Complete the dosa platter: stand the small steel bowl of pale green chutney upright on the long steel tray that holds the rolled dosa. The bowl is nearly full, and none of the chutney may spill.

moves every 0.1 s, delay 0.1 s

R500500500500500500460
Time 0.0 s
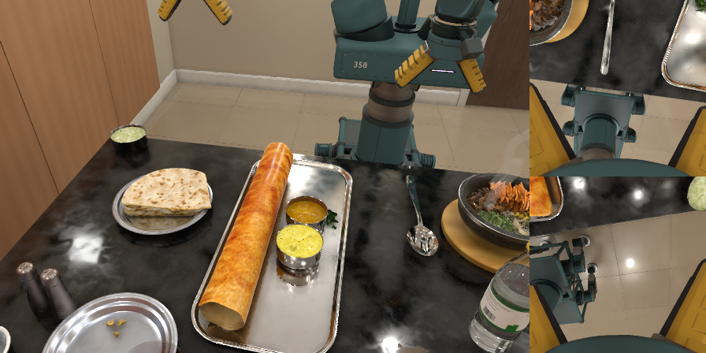C538 R465569468500600500401500517087e504487536 L577583422500600500401500517087e626495479

R498502501500499500460
R495505502500497501460
R490511503500494501500
R485518505499491502460
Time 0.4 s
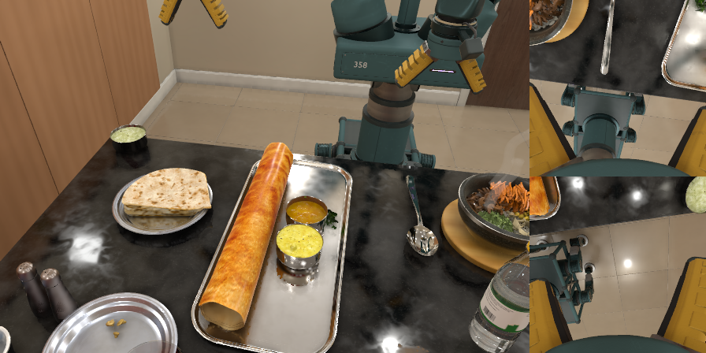C538 R463572469499600500401499512057e503488535 L577583422500600500401500517087e626495479

R478525507499488503460
R472531510499485503460
R469534511498482503500
R469536511498482504500
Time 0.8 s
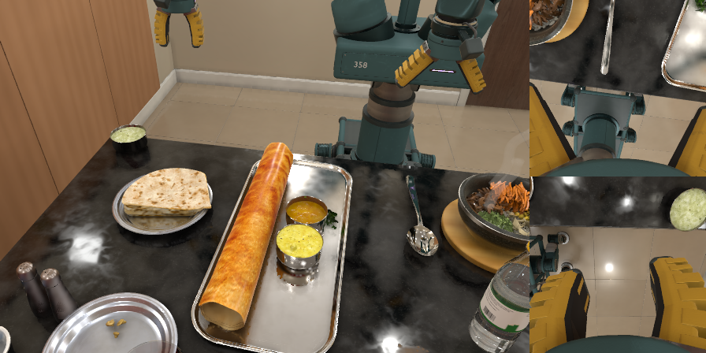C538 R452584472496600498401495491039e496494534 L577584422500600500401500517087e626495479

R469536510498482504500
R469534510499482504500
R470535510499482504500
R470537510498482504500
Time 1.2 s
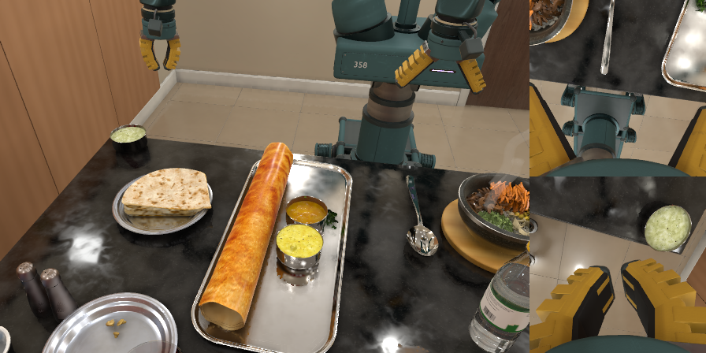C538 R439599477492599494407490465009e488503533 L577583422500600500401500517087e626495479

R472538510498482504500
R474539509498482504500
R476541508499482504500
R478541507499482504500
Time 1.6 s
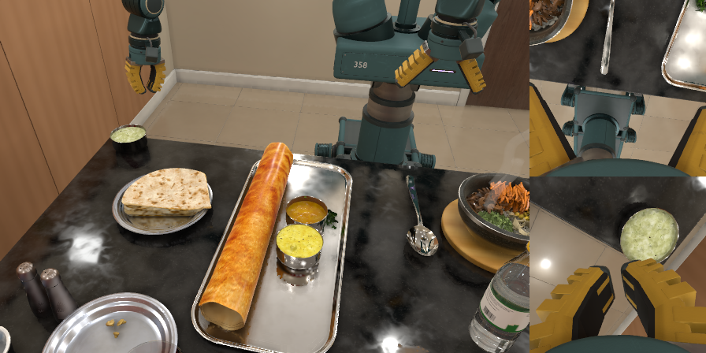C538 R427616481489599489420485441009e478516534 L577583422500600500401500517087e626495479

R484539505498484504500
R489534504498486504500
R494525502499490503500
R498517500499493501500
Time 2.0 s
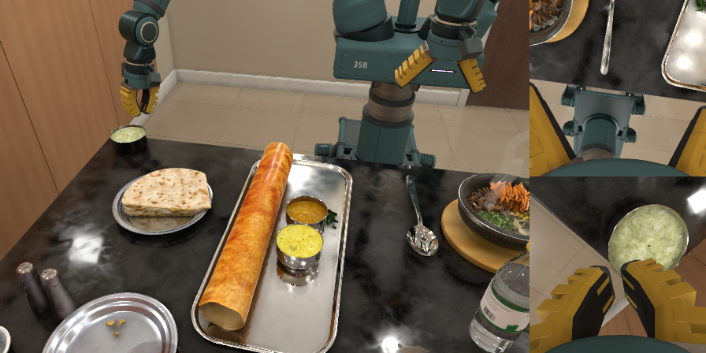C538 R422631482487598485435480427009e473527535 L577583422500600500401500517087e626495479

R500509500
R500503500500499501500
hold
hold
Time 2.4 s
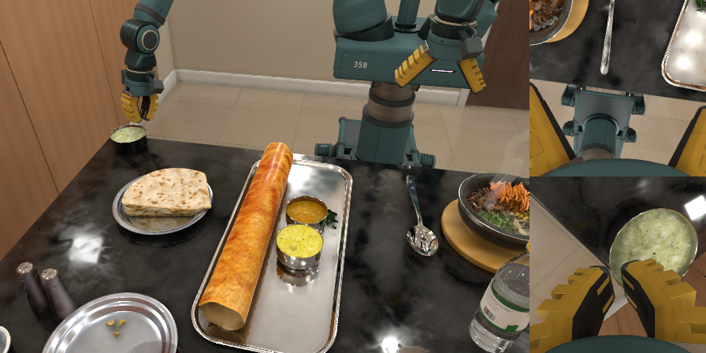C538 R422633482487598484438479425009e472529535 L577583422500600500401500517087e626495479

hold
R499503500
R499506500
R499511499
R500514499
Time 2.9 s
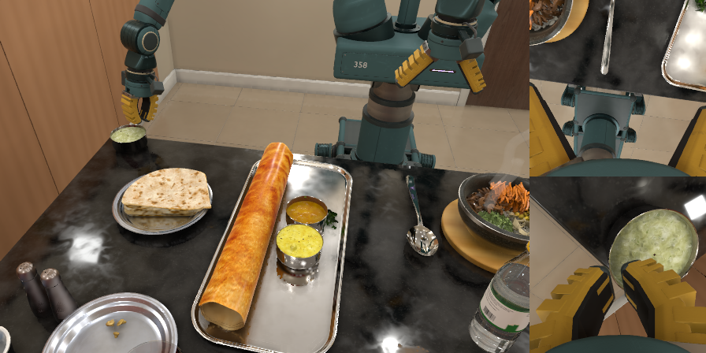C538 R421635482487598484438479425009e471531535 L577583422500600500401500517087e626495479

R500513500
R500510500
R499507500
R500506500
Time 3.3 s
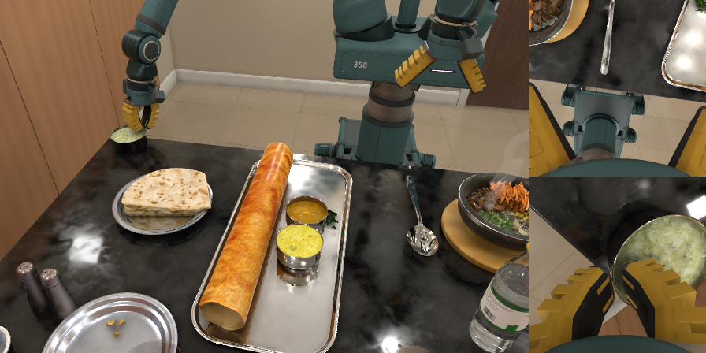C538 R421640482487598484438479425009e470534534 L577583422500600500401500517087e626495479

R500505500
R500505500
hold
hold
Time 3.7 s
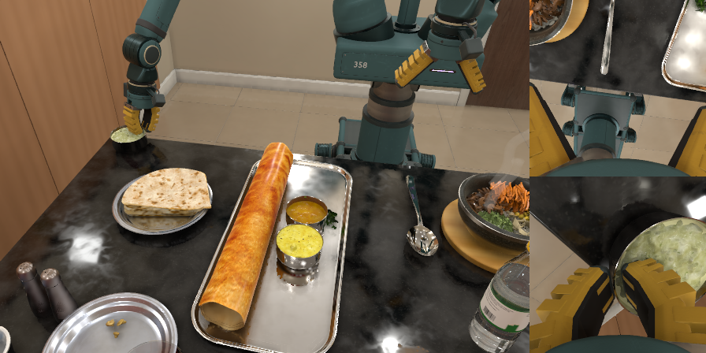C538 R421642482487598484438479425009e470535533 L577583422500600500401500517087e626495479

R500500500500500500491
hold
hold
hold
hold
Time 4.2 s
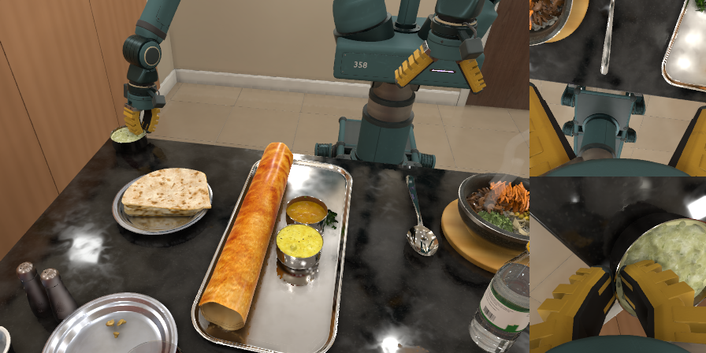C538 R421642482487598484438479425002e470535533 L577583422500600500401500517087e626495479

R500500500
hold
R500498500498500501500
R500497500496500503500
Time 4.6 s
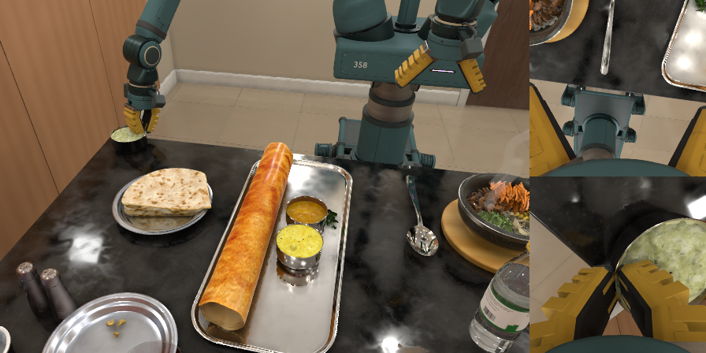C538 R421642482487598484438479425001e470535534 L577583422500600500401500517087e626495479

R500496500496500504500
R500495500496500504500
R500492500
R500490500498500501500
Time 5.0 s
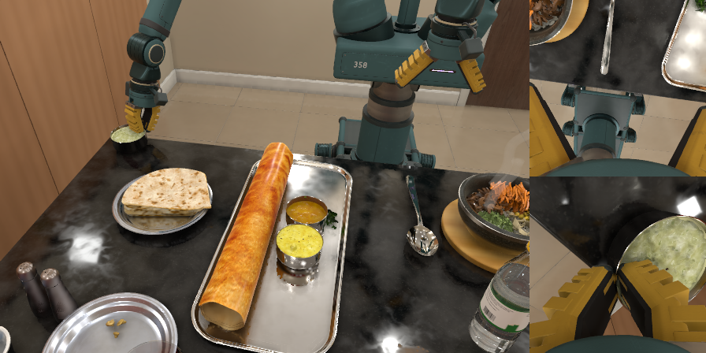C538 R421641482482596479439472426001e471532535 L577584422500600500401500517087e626495479

R500491500
R500493500
R500495500
hold
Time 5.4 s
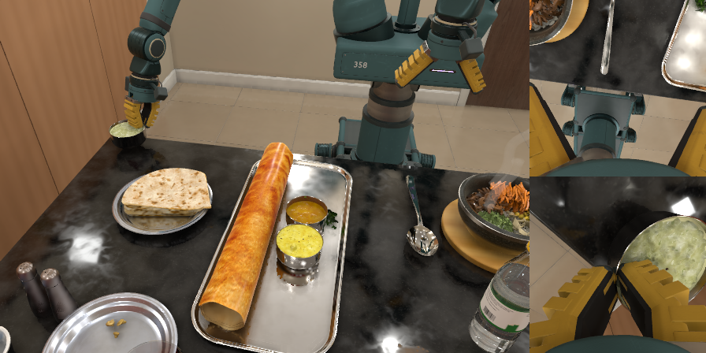C538 R421637482482596478439471426001e471530536 L577583422500600500401500517087e626495479

hold
hold
R500496500
R501491500
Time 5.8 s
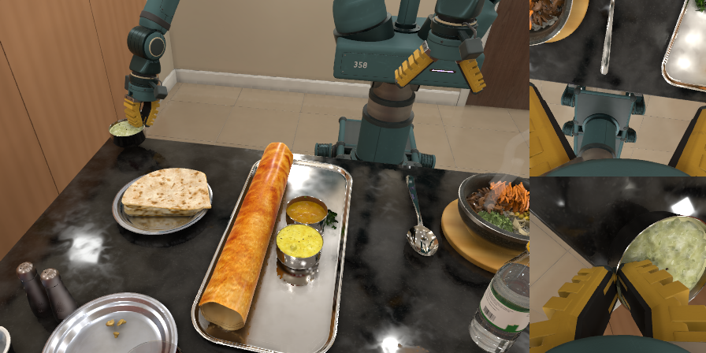C538 R421637482482596478439471426001e471530536 L577584422500600500401500517087e626495479

R502482499
R505476498
R511471496
R518470494
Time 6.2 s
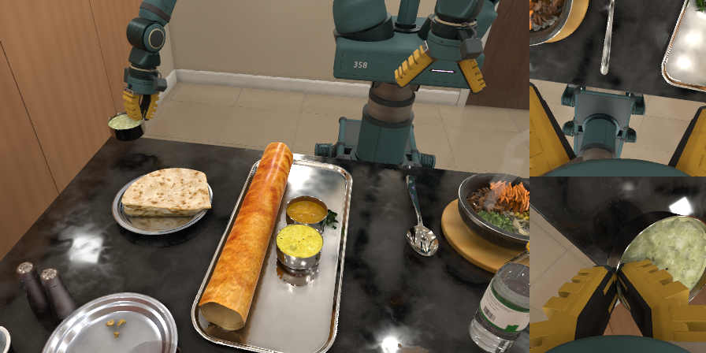C538 R423629482481596478439471426001e474522537 L577584422500600500401500517087e626495479

R525472492
R531476489
R539483486e518475491
R547488483e520476487
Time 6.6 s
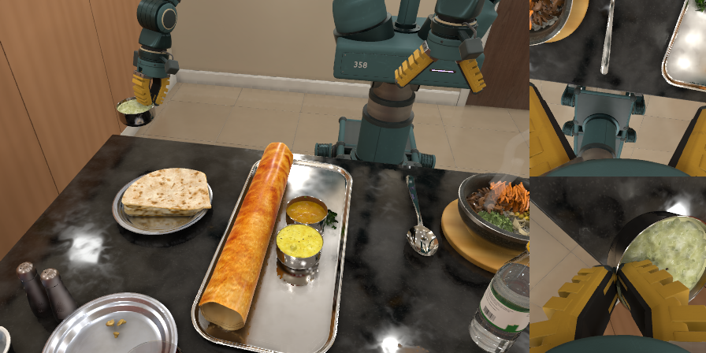C538 R435618478481596477439471427001e482510535 L577583422500600500401500517087e626495479

R550493483
R552496483
R551499483
R551500482
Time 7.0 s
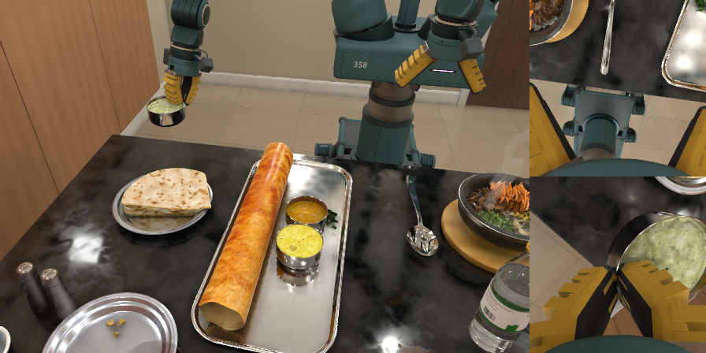C538 R456616470481596477439471426001e492501525 L577584422500600500401500517087e626494479

R551499482
R552499482
R553499482
R551499483
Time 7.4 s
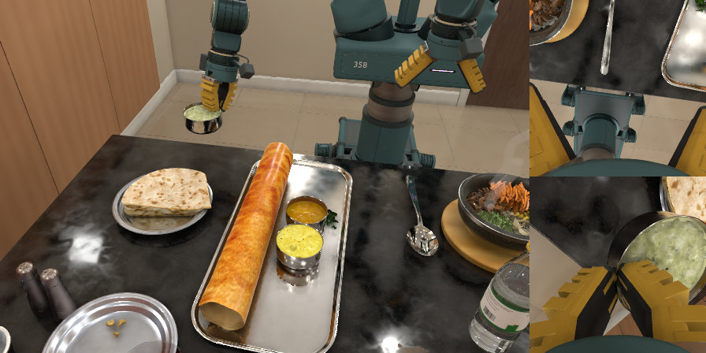C538 R478616463481596478439471426001e506496512 L577584422500600500401500517087e626494479

R552499483
R552499482
R553499481
R552499482
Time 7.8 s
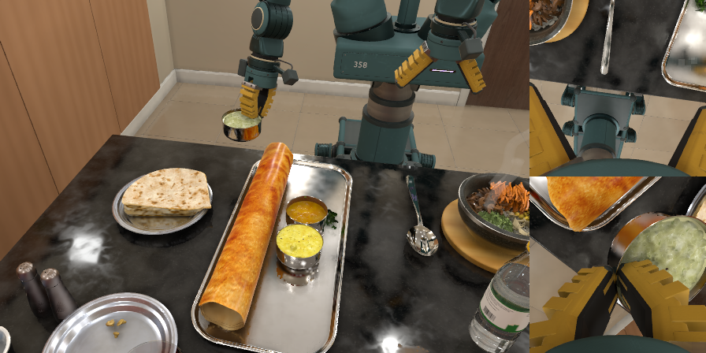C538 R500616455481596478439471426001e525493500 L577584422500600500401500517087e626494479

R552500482
R550501483
R547504484
R542508486
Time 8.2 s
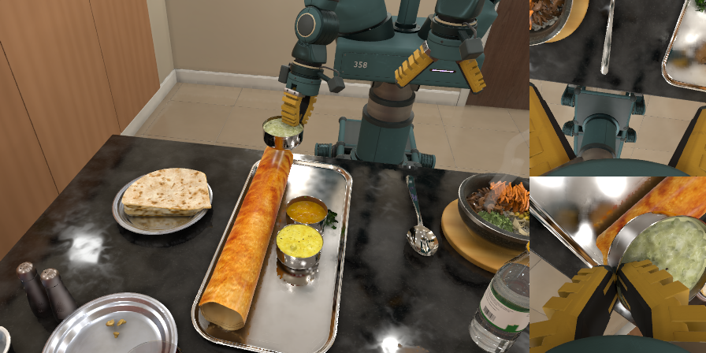C538 R523616448481596478439471426001e542494493 L577583422500600500401500517087e626494479

R533514488
R526520491
R518527494
R512530496
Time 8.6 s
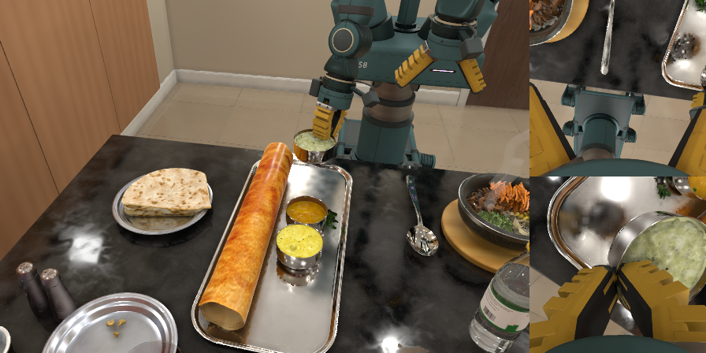C538 R536624444482596478439471426001e556501485 L577584422500600500401500517087e626494479

R506531498
R502528499
R500521499
R500514500
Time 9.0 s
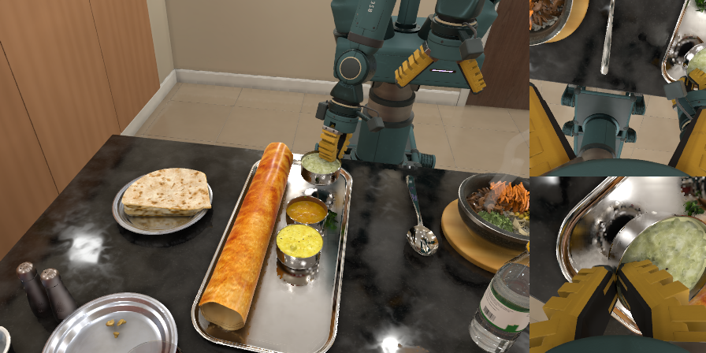C538 R538637443482596478439471426001e568512478 L577584422500600500401500517087e626494479

R500509501
R500506500
hold
hold
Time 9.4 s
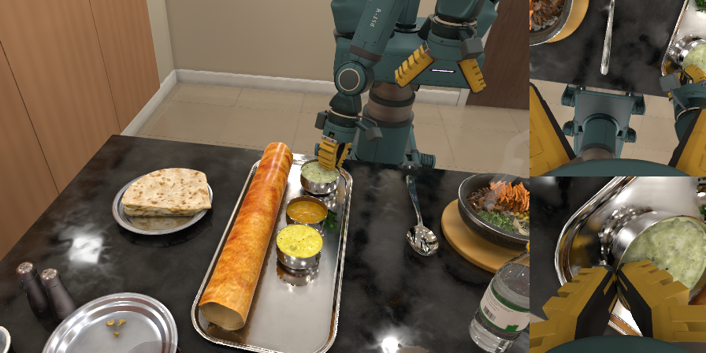C538 R538641443482596478439471426001e571516476 L577583422500600500401500517087e626494479

hold
hold
R500500500500500500510
R500500500500500500507
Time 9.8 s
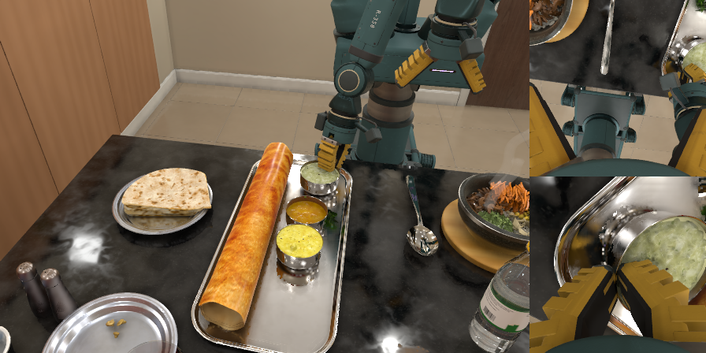C538 R538641443482596478439471426001e571516476 L577583422500600500401500517087e626494479

hold
hold
hold
hold
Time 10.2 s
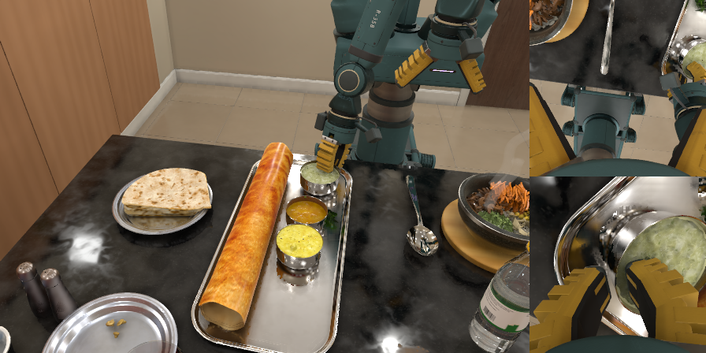C538 R538641443482596478439471426015e571516476 L577583422500600500401500517087e626494479

R500499500
R500496500
R500490500
R500483500
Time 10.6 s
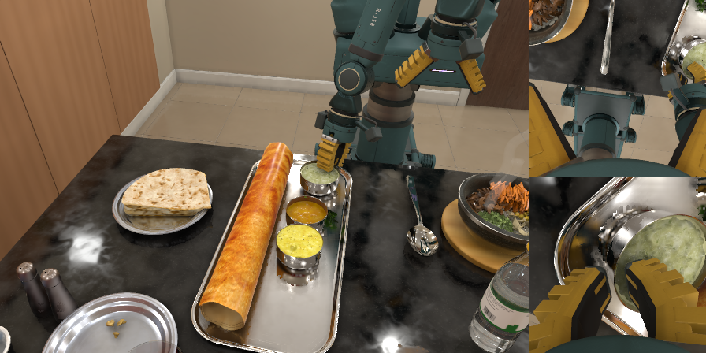C538 R538639443482596478439471426015e569514477 L577584422500600500401500517087e626494479

R500476501500500500540
R500469503500500500540
R499464506500500500540
R498462511500500500540e465464530
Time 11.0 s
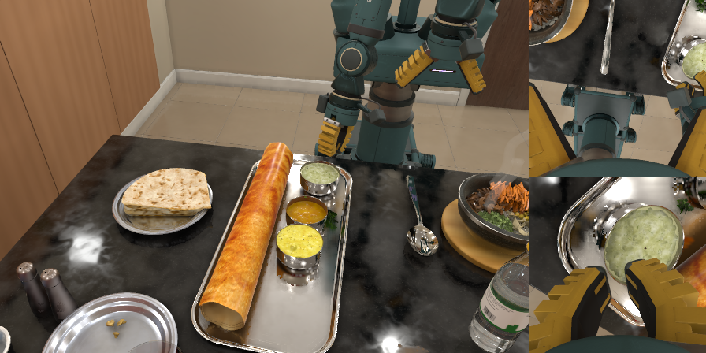C538 R538626444481596477439471426017e560501485 L577584422500600500401500517087e626494479

R498464514500500500540e467468531
R498470514500500500540e474474529
R499479511501500500531e483483521
R499487507e488489514
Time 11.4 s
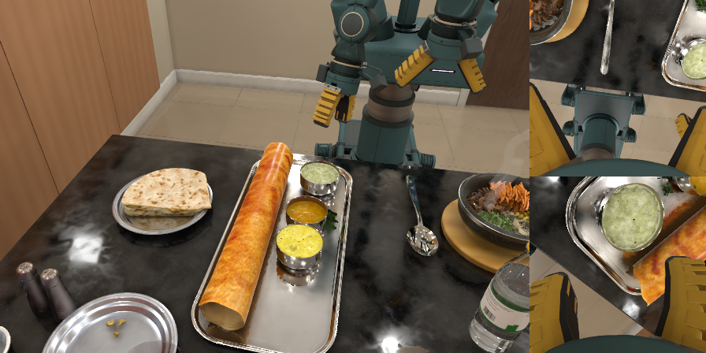C538 R537613449481596477439471426085e549490497 L577583422500600500401500517087e626495479

R499493504
hold
hold
R500500500
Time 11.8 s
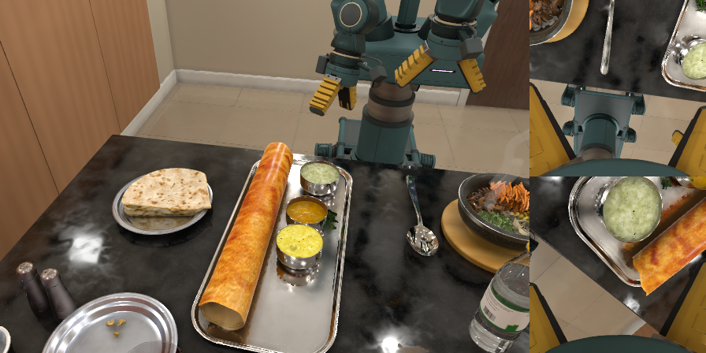C538 R537611451481596478439471426087e547488499 L577583422500600500401500517087e626495479

hold
hold
hold
hold
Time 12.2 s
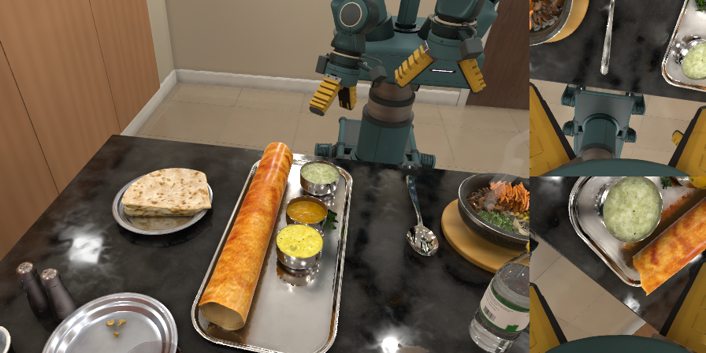C538 R537611451481596478439471426087e547488499 L577583422500600500401500517087e626494479

hold
hold
